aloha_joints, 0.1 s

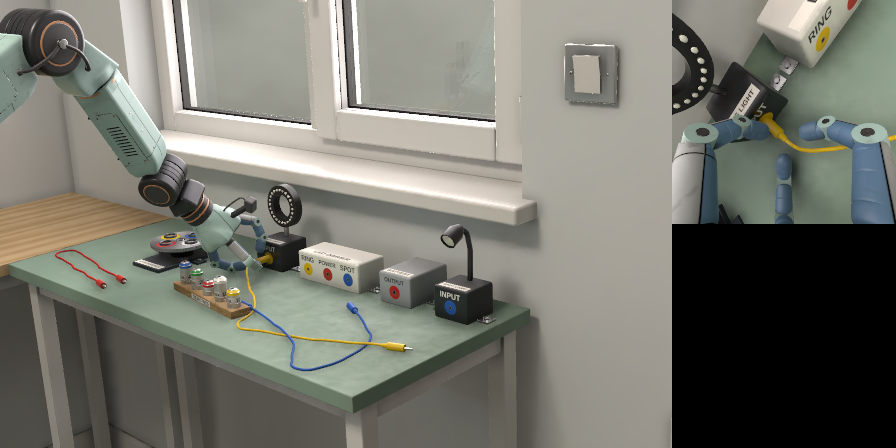R joints -14 44 93 -110 17 -72, 659 104 26, 65 -10 -75, -76 -20 -62, 37, tips 0 -27 133, 23 13 133, -23 13 133. Torso joints 248. Base. Camera -295 -1435 601, 58 77 -27, 79 -61 -6
[-0.236, 0.776, 1.631, -1.921, 0.297, -1.253, 0.26, 0.000, -0.027, 0.133, 0.023, 0.013, 0.133, -0.023, 0.013, 0.133, 0.248, 0.000, 0.000, 0.000]

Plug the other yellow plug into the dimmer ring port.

[-0.238, 0.761, 1.653, -1.941, 0.301, -1.230, 0.26, 0.000, -0.026, 0.133, 0.022, 0.013, 0.132, -0.023, 0.013, 0.133, 0.248, 0.000, 0.000, 0.000]
